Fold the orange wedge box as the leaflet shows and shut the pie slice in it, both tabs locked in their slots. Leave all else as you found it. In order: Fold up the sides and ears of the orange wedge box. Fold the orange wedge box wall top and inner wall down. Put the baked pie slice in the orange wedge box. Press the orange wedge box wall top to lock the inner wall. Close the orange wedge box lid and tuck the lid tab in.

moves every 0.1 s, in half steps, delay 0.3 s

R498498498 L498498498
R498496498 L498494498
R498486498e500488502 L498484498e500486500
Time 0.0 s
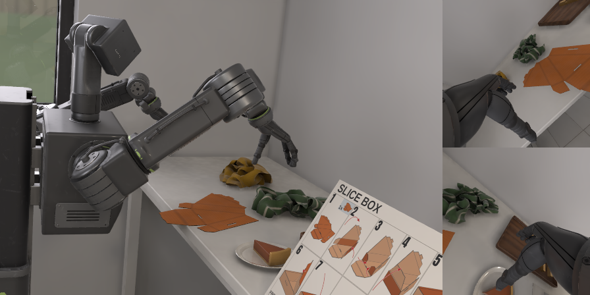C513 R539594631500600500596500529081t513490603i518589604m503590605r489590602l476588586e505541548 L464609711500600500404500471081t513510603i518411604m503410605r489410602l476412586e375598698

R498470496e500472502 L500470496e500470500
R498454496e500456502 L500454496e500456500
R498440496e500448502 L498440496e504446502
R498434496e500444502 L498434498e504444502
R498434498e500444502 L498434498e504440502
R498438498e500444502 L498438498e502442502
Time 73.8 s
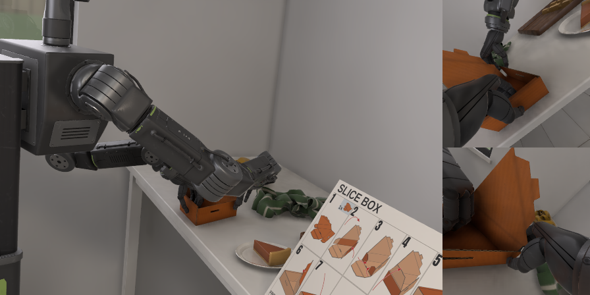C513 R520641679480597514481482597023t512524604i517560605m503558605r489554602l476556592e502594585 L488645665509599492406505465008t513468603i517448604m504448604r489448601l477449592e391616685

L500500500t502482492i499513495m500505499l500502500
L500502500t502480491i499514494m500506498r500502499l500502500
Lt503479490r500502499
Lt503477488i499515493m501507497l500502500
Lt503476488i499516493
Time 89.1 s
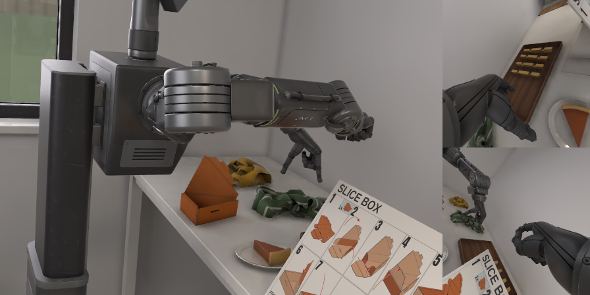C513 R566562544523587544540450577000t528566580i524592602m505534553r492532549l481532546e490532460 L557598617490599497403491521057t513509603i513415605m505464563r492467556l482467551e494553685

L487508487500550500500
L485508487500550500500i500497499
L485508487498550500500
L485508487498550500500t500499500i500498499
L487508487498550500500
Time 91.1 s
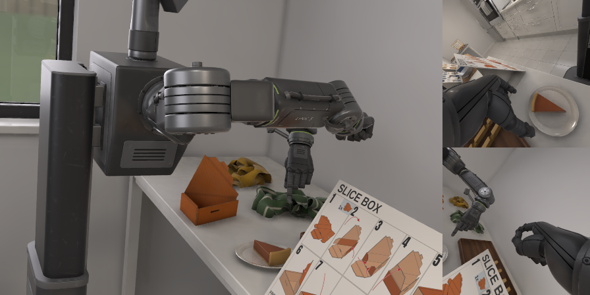C513 R566562544523587544540450577000t528566580i524592602m505534553r492532549l481532546e490532460 L548607607495599510508491599049t513504604i513420607m505464563r492467556l482467551e501559677

Re502504500 L488512493500550500500t499499500i500498499m500499500r500499500l501500500e526462463
L488512493500550500500t500495500i500502500m500500499r500499500l501500500e526472461
L490516494500550500500t500504499i500495499m500500501l500500501e524478461
Re502496500 L488524493500550500500t500499500i500497499e524482457
L488534491500550500500t500489501i500508501m500500499r500500498l500499499e524492453
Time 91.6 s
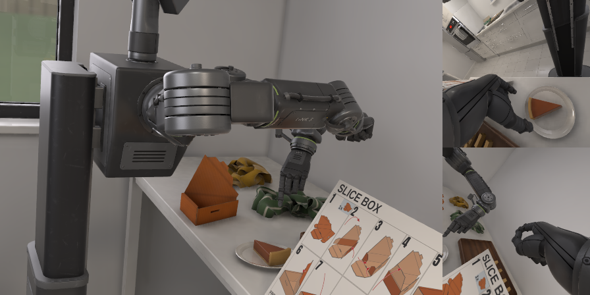C513 R566562544523587544540450577000t528566580i524592602m505534553r492532549l481532546e490533460 L546610605499599511543491590043t513499605i513422607m505463562r492466555l482467550e506552670

Re500498500 L486546489500550500500t500502500i500500499m500499500r500501500l501500500e524496449
L486558489500548500500t500501500i500498500e524510449
L486566489500548500500t500494499i500504500m500500499r500500499l500500499e522520445
Re504508498 L484568489500550500500t500503499i500500499m500500501r500500501l499500500e522524449
L484564489500548498500t500493500i500509501m500500499r500499500e518532449
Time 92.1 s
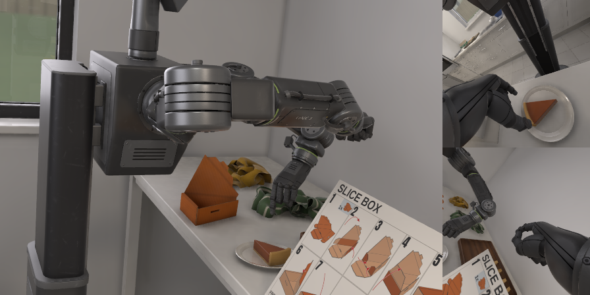C513 R566562544523587544540450577000t528566580i524592602m505534553r492532549l481532546e490532460 L544618603502599510571491569042t513497605i513422606m505463562r492467555l483467550e511550661

L488546491500534498500t500507500i500490498m500500501r500500501l500500501e510528466
Li500491497
Li500491497
Lt500503499i500496498
Li500497498
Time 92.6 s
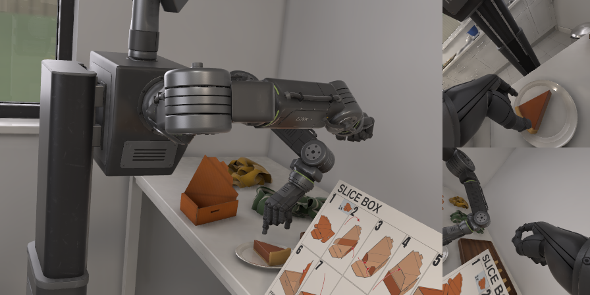C513 R566562543523587544540450577000t528566580i524592602m505534553r492532549l481532546e490532460 L543629601505599509588491547042t513497605i513423607m505463562r492466555l482467550e513555653

Li500497498
Lt500494501i500499500
Lt501476500i501517501m500500498r500500498l500500498
L498500502t502461494i502534497m500500497l501500498
Lt503462490i503537493r500500497
Lt499505500i499497498m500500502r500500502l500500501
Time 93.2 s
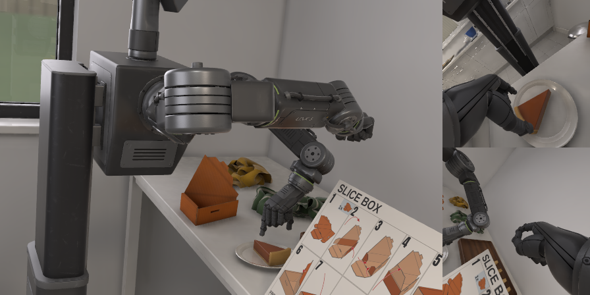C513 R566562544523587544540450577000t528566580i524592602m505534553r492532549l481532546e490533460 L543629601505599509588491546041t513497605i513424607m505463562r492466555l482467550e513555652

Lt498521504i498482501r500500502
Lt498526504i498477501
Lt499521501i499482500l500500501
Lt500516500i500485499
hold
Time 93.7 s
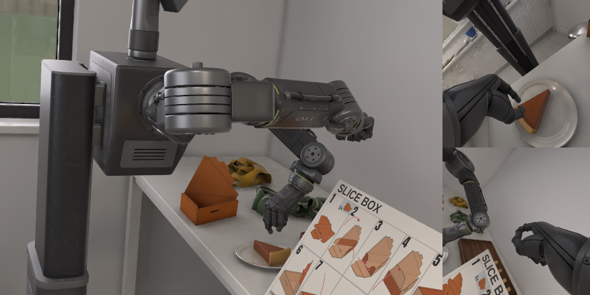C513 R566562544523587544540450577000t528566580i524592602m505534553r492532549l481532546e490533460 L543629601505599509588491546016t513480604i513440606m505463562r492467555l482467549e513556652

Li500496500
Lt500502500
L498508500
L498526500e498532496
L498542500t500498500i500501500e498550492
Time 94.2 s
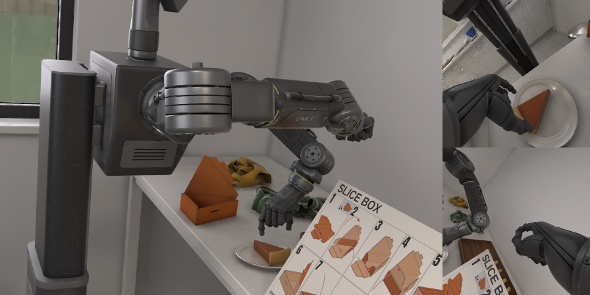C513 R566562544523587544540450577000t528566580i524592602m505534553r492532549l481532546e490533460 L543629601505599509588491546044t513499605i513422605m505463563r492466555l482467550e513556652

L498546500t500493500i500506500m500500498r500500499l500500499e496554492
L498544500t500499500i499500500m501500500r499500500l501500500
L496540500t500495500i500505500m500500499r500500499l500500499
L496538500t500503500i500497500m500500501r500500501l500500501
L496538500
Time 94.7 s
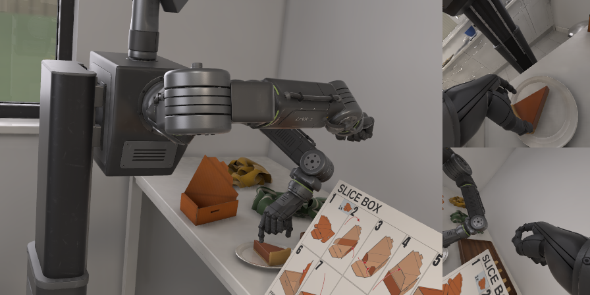C513 R566562544523587544540450577000t528566580i524592602m505534553r492532549l481532546e490533460 L543636601505599509588491546040t513496605i513425606m505463562r492466555l482467550e513563651

L498532502
hold
hold
hold
Lt500496500i500503500
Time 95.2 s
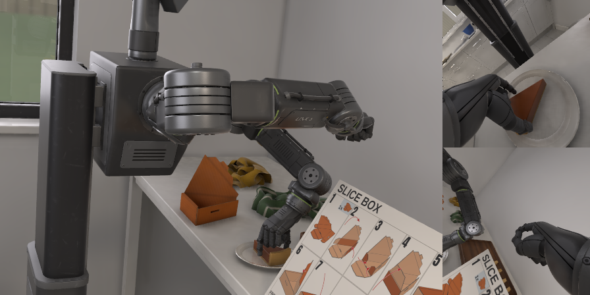C513 R566562544523587544540450577000t528566580i524592602m505534553r492532549l481532546e490533460 L543644601505599509588491546043t513499605i513422606m505463562r492466556l482467551e512568649

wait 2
Lt500497500i500502500
Lt500497500i500502500
Lt500497500i500503500
Lt500497500
Lt500497500i500503500
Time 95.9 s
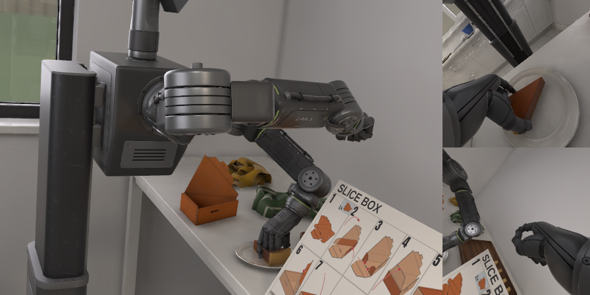C513 R566562544523587544540450577000t528566580i524592602m505534553r492532549l481532546e490533460 L543644601505599509588491546039t513496605i513425606m505463562r492466556l482467551e512569649

Lt500502500
Lt500501500i500499500
Lt500495500i500503500m500500499r500500499l500500499
Lt500490500i500508500m500500497r500500498l501500498
Lt501488499i501511499r500500497
Lm500500497l501500498
Lt500488499i501512499m500500497r500500498l501500498
Lt500487498i501512498r500500498
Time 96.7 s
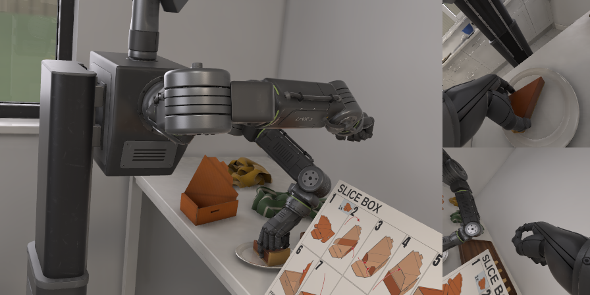C513 R566562544523587544540450577000t528566580i524592602m505534553r492532549l481532546e490533460 L543644601505599509588491546033t513492605i513429606m505463560r492466554l482467549e512569649

Li501513498m500500497r500500498l500500498
Lr500500498l500500498
Lm500500498r500500498l500500498
Lm500500498r500500498l500500498
L496496502
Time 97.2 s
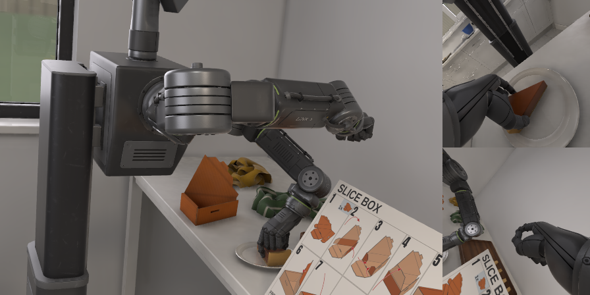C513 R566562544523587544540450577000t528566580i524592602m505534553r492532549l481532546e490533460 L543644601505599509588491546027t513487604i513433605m505463556r492467551l482467546e512569649

L496486502
L498472500t501489499m500499499r500499499l500499499
L498458500
L496446500e506464508
L496424500e508442510
L496406500500498500500i500511499r499499499l500499499e510422508
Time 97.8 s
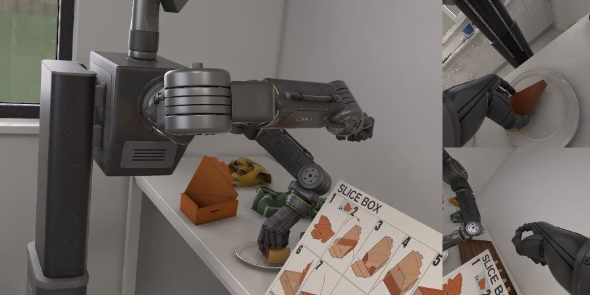C513 R566562544523587544540450577000t528566580i524592602m505534553r492532549l481532546e490533460 L543641601506599509588491546026t513486604i513434605m505462553r492466548l482466544e512567651

L498408502500490500500e503420514
Re502500500 L500424506500480502500e499430514
L504444508500468502500e493446520
L506454510498460502500r500499499e493462524
L507458512500454500500
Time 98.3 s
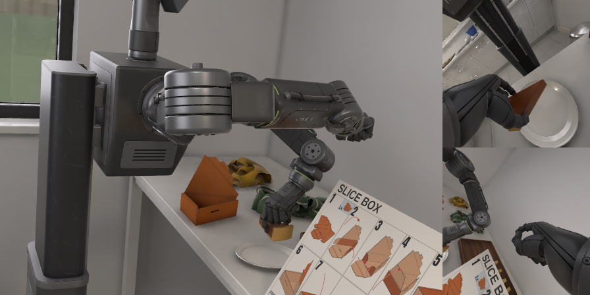C513 R566562543523587545540450577000t528566580i524592602m505534553r492532549l481532546e490533460 L543625601505599509586491550025t513486604i513434605m505462553r491465547l482465543e513553654

L507458514500452500500
L507458514500452500500t501487498i501513498r500499500
L507458514498452500500
L509460516498452500500
L509460516498452500500
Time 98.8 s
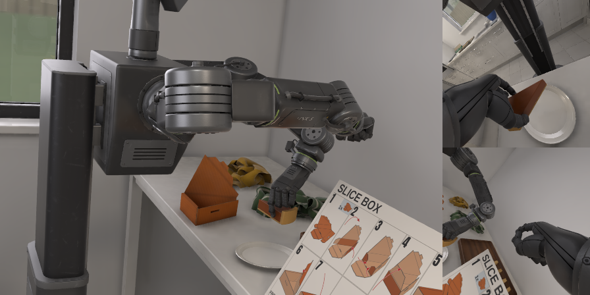C513 R566562544523587544540450577000t528566580i524592602m505534553r492532549l481532546e490532460 L545616603502599511566491574024t513485604i513435605m505462553r491464547l482465542e510545661

L509462516500452500500
L509464516500452500500
L509468516500452500500
L509472516500452500500
L509474514500452500500e479468521
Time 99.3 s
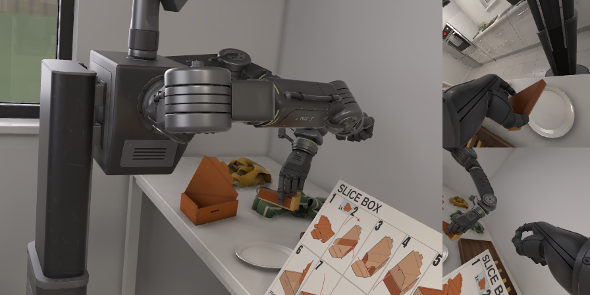C513 R566562544523587544540450577000t528566580i524592602m505534553r492532549l481532546e490532460 L547609606499599510541491591024t513485604i512435605m505462553r491464547l482465542e507541667

L507478514498452500500
L507480512498452500500
L505484512500452500500
L505486512500452500500
L505488512500452498500e482462507
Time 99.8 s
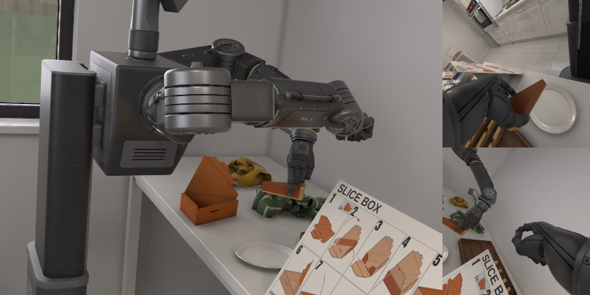C513 R566562544523587544540450577000t528566580i524592602m505534553r492532549l481532546e490533460 L549603609495599509504491600024t513485604i512435605m505462553r491464547l482465542e501534673

L505488512500452498500e482460505
L505490512500452500500e484464503
L507490512500452500500
L507490514500452500500
L507490514500452500500
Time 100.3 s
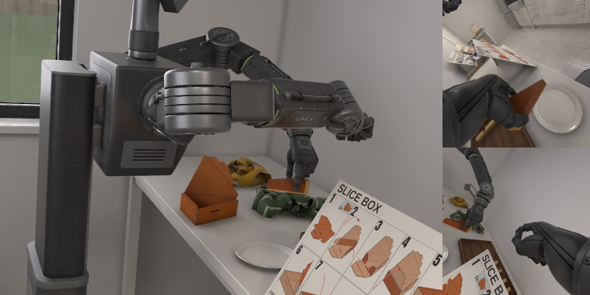C513 R566562544523587544540450577000t528566580i524592602m505534553r492532549l481532546e490533460 L551601611492599507470491595024t513485604i512435605m505462553r491464547l482465542e498527675

L507490516500452498500e486462491
L507492514500452498500e488464489
L507492514500452498500e491464486
L507492514500452500500e493460476
L507492514500452500500e493456468
